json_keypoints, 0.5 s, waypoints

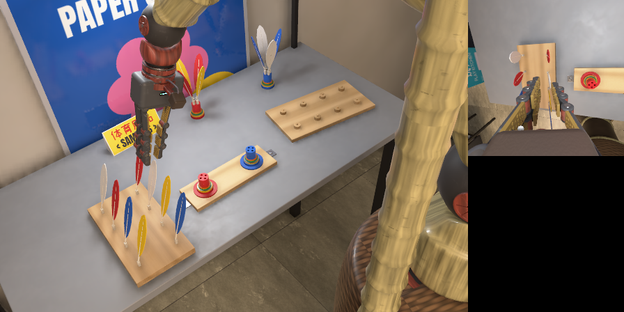R 498 401 177, -7 28 -96, 26 -92 -29, 22. Base. Camera -275 441 873, 69 -20 -70, -34 -94 -7
{"arm": {"points": [507.5, 366.7, 292.0, 493.0, 420.0, 183.4, 503.9, 381.5, 171.2]}, "base": [0.0, 0.0, 0.000]}

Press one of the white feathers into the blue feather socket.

{"arm": {"points": [506.3, 362.3, 292.3, 492.0, 415.1, 183.5, 502.7, 376.5, 171.4]}, "base": [0.3, 0.8, 0.000]}
